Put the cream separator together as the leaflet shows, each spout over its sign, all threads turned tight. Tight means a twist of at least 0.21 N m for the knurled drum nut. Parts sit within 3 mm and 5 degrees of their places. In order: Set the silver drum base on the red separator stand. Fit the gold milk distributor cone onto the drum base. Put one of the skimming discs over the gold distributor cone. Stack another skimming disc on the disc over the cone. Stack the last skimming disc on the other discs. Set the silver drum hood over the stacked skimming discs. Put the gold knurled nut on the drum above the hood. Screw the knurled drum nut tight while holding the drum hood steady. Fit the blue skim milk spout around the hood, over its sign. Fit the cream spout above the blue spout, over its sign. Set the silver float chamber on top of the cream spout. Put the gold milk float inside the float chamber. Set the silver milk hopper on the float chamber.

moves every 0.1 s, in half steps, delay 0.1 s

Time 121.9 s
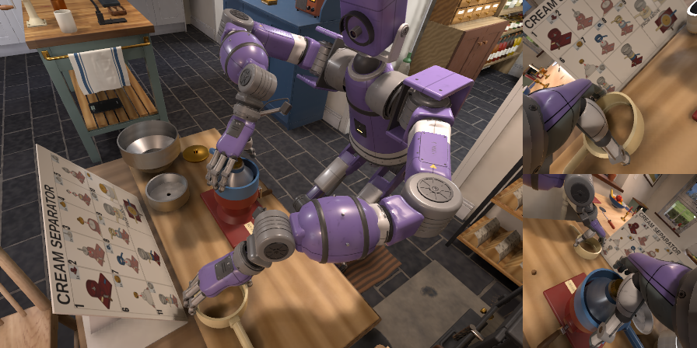C543 R490624381499600501448501415096t515474615i522619616m504620617r487620613e482570474 L484656318500600500596500528096t517517620i521388621m504389623r487392621e581600336

R480444537500508500500 L499424504e502462497
R467460560500514500500 L500400510e504452498
R457472580500516500500 L500390520t496487503r501505501e506452499
R453476587500518500500e499496584 L503394532e505452504
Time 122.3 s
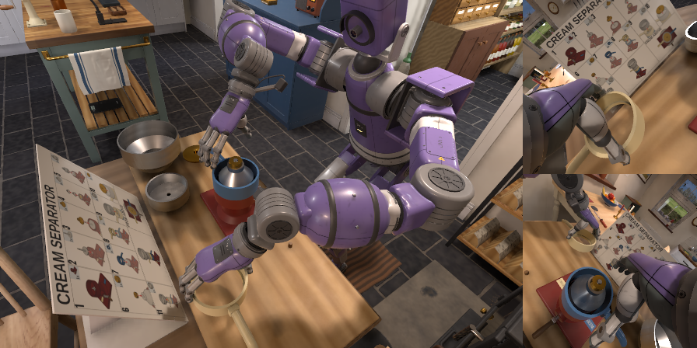C543 R484614390499600501442500418096t515474615i522619616m504620617r487620613e482565482 L484640319500600500596500528096t517517620i521388620m504389623r487392621e581594336

R449478592500520500500e503498587 L504396545e503452502
R450478590498520499500e507500588 L503402560e502454504
R449480592498520499500e505520584 L504416575e498458506
R449478592500520500500e504530578 L505426586t496487502r502504501e497460508
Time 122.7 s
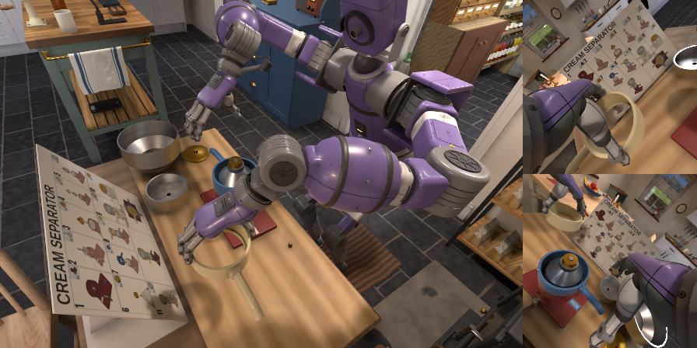C543 R474609409500600500431500427096t515474615i522619616m504620617r487620613e483565500 L485619329500600500596500528096t516518620i522388621m504389623r487392621e582584336

R450480590502520501500e509526572 L506440592e493464510
R450480590500520500500e517516570 L506448599e490466510
R455482581501518498500e517518560 L507458608e484470511
R464484565501514498500e510522543 L506460609t496489502i499514504m499511502r502506502e480468517
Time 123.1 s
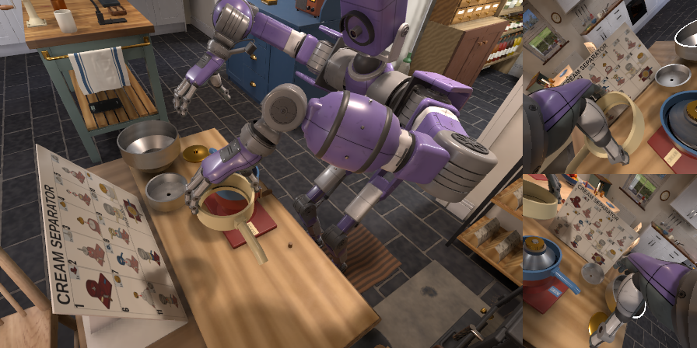C543 R464605427500600500422499438096t515474615i522619616m504620617r487620613e485570516 L486607349500600500596500528096t515517620i522388620m504388623r488392621e581577338

R477492540500510500500e505520524 L505466606e474468521
R490496517 L507468605e469466524
L506474599e469470524
L507486585r502507502e470478523
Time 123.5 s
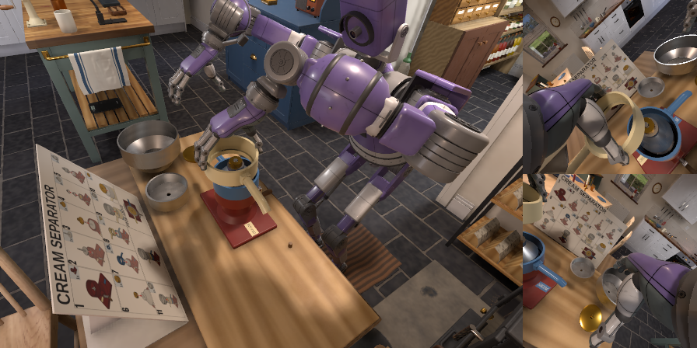C543 R460603435500600499418500442096t515474615i522619616m504620617r487620613e486574522 L487600371500600499596500528096t515517620i522389620m504389623r488392621e576570342

L505512564e479490514
L502542537
L501560516
L500556503
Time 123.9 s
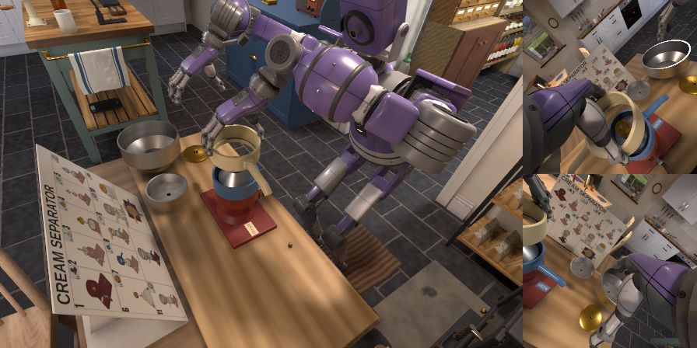C543 R460603435500600500418500442096t515474615i522619616m504620617r487620613e486574522 L488605383500600500596500528096t515517620i522389620m504389623r488392621e572568345

L500538500
L500518500
hold
hold
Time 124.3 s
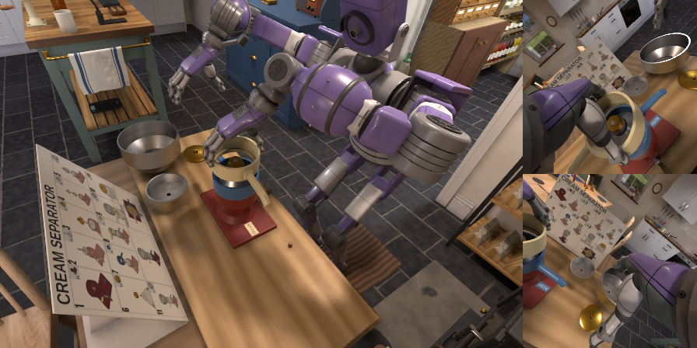C543 R460603434500600500418500442096t515474615i522619616m504620617r487620613e486574522 L488612383500600500596500528096t515517620i522389620m504389623r488392621e572572343

L500498500
L500506500497498498500
L499520502491498496500
L499530502488498496500
L500528500491498498500
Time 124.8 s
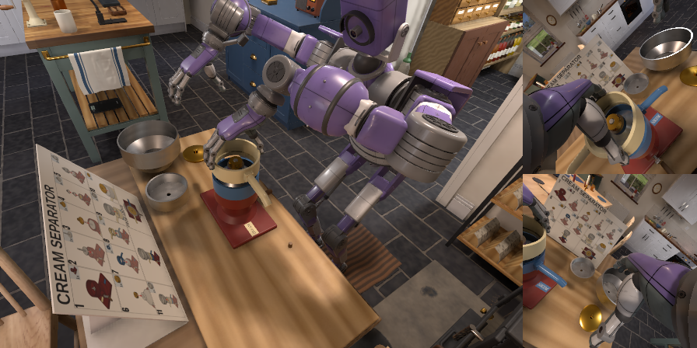C543 R460603434500600500418500442096t515474615i522619616m504620617r487620613e486574522 L488614383502600496596500529096t515517620i522389620m504389623r488392621e570573344

L500520500t498495501i499507502m500505501r501504501
L500510500t499500500i500500501m500500501r500500501
L500504500t500501499i500499499m500499499r500499499
Lt500501499i500499499m500498499r500498499
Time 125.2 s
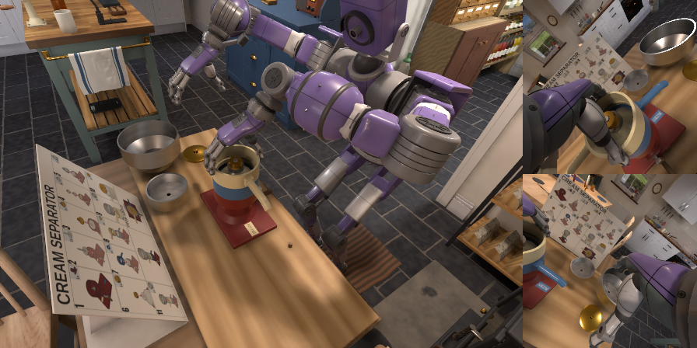C543 R460603434500600500418500442096t515474615i522619616m504620617r487620613e486574522 L488618383502600494595500530096t515518620i522387620m504388623r488391622e569574344

Lt500502499i500499499m500498498r500498498
Lt500503499i500498498m500497498r500497498
Lt501506496i500493495m500493494r500492495
Lr500492494
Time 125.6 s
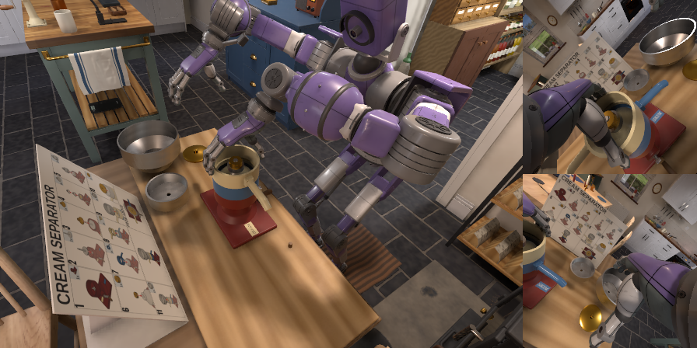C543 R460603434500600500418500442096t515474615i522619616m504620617r487620613e486574522 L488618383502600494595500530096t515521618i522385618m504385621r488389619e569574344

Lt499503498i499496498m500496497r500492495
R496508489t500497498i500503498m500503498r500503498 L500486500t499501499i499500500r500496497
R486526472500496500500 L500462500i499501501e502476507
R475546454501494498500 L504444495i500501501
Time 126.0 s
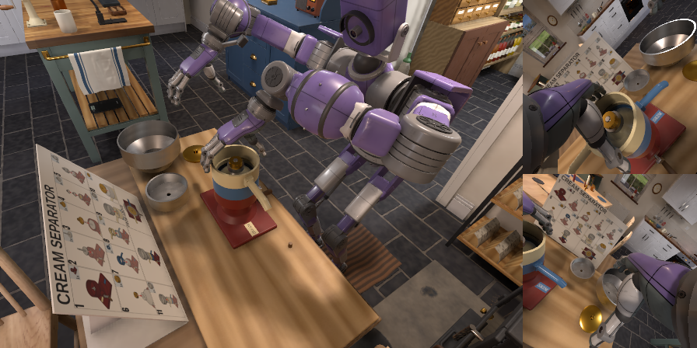C543 R459604433500600500419500442096t515474614i522621615m504621616r487622612e486574522 L488616383502600494595500530096t515526615i521380615m504380617r488380614e569574344

R467560438500492500500m500501499 L511442486500498500500
R464568428500492500500 L524454468502494501500
R462570424499492502500 L540472447503488500500
R460572423499492502500 L554484428503484500500e570502467
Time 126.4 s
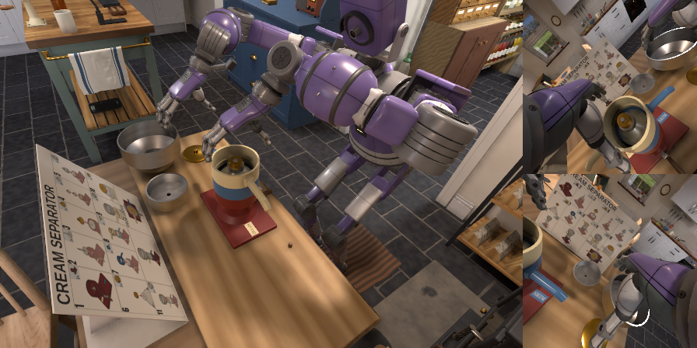C543 R452617420501600500422501438096t515471613i522622614m504623615r487623611e482577512 L492605378502600494595500533096t515526615i521381616m504380617r488380613e573569344

R461572426499492502500 L561494418502484501500e578510466
R461574426500492500500 L563496415503484502500e584514468
R462570424499492502500 L562498417504482501500e582514474
R462570427499494502500 L563496415503482500500
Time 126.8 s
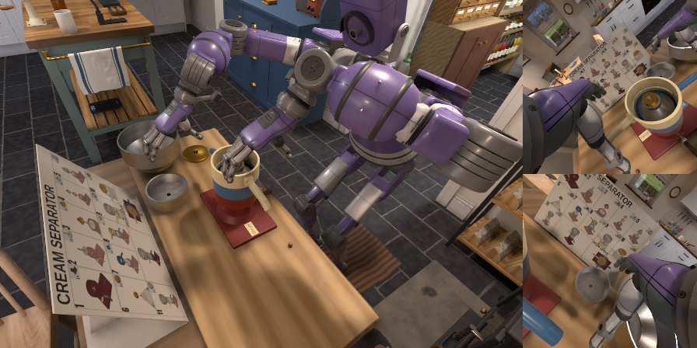C543 R444631405501600501426501433096t515471613i522622614m504623615r487623611e478582497 L504604362501600497590501544096t515526615i521381616m504380617r488380613e588571337

R466570435499494502500 L564496418502482501500
R473568450499494502500 L565496416502482501500
R484560471e500526463 L564498418503482500500
R493542490 L555498426503486500500
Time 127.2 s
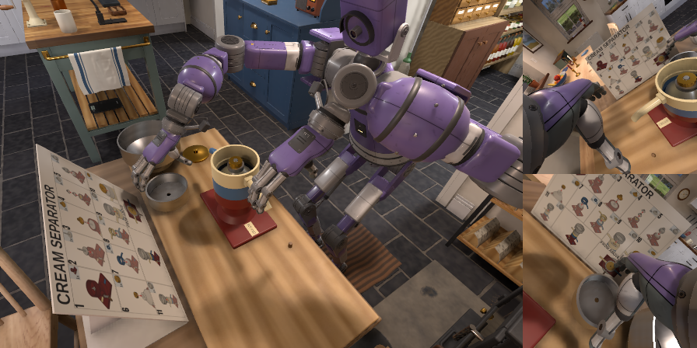C543 R438645392501600500429501430096t515471613i522622614m504623615r487623611e477590483 L517603344501600499584500555096t515526615i521381616m504380617r488380613e604575333

R497520498 L543496442502488501500
L529498462502492501500
R500500500
L502500497
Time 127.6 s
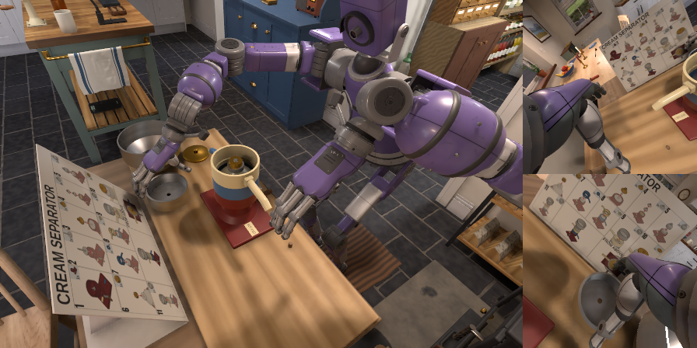C543 R438649392500600500429500430096t515471613i522622614m504623615r487623611e477592481 L525603334500600500579500561096t515526615i521381616m504380617r488380613e615579333

R500500500
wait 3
R500498500
hold
hold
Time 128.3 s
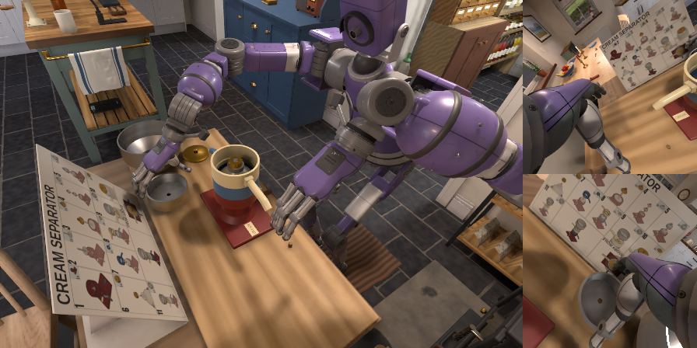C543 R438649392500600500429500430096t515471613i522622614m504623615r487623611e477592481 L525603334500600500579500561096t515526615i521381616m504380617r488380613e615579333

hold
R500518500
R500532500
R502536501
R500526500i499496502m500497502r500497502
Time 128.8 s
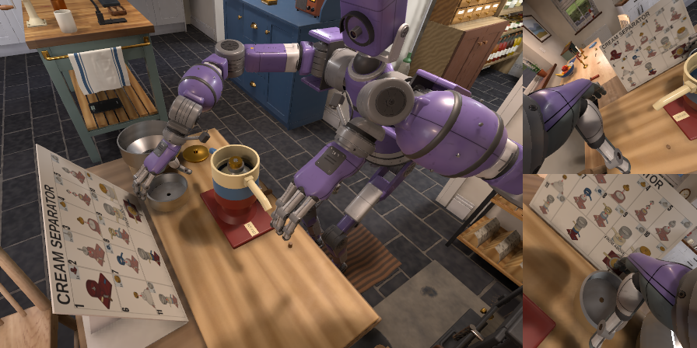C543 R438652392500600500429500430096t515471613i522622614m504623615r487623611e477594480 L525603334500600500579500561096t515526615i521381616m504380617r488380613e615579333

R500516500t500502502i499494504m500495504r500495504
Ri500494504m500495504
R500502500i500496503m500495503r500495504
Rt500502501i500495503m500494503r500494504
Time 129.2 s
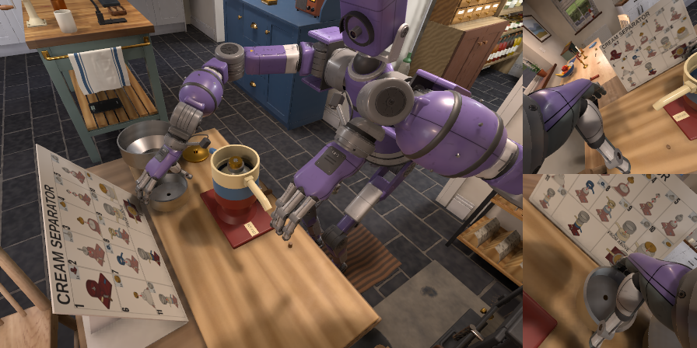C543 R438656392500600500429500430096t515473614i521617617m504619618r487619614e477596480 L525603334500600500579500561096t515526615i521381616m504380617r488380613e615579333

Rt500503502i500495503m500494503r500494504
Rt500504502i500495503m500495503r500494503
Rt500505503i500501500m500496503r500494503
Rt500505503m500496503r500494503
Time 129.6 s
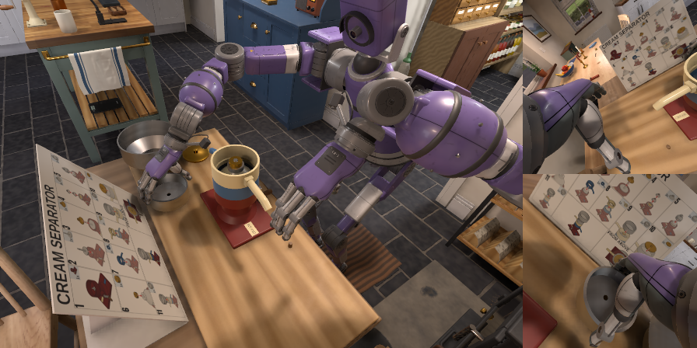C543 R438656392500600500429500430096t515476617i521613620m504612622r487613619e477596480 L525603334500600500579500561096t515526615i521381616m504380617r488380613e615579333

Rt500504503m500498502r500495502
Rt501504501i500495502m500498500r500498501
Rt501511503i500490504m500496500
Rt500517504i500488504m500494500r500498501
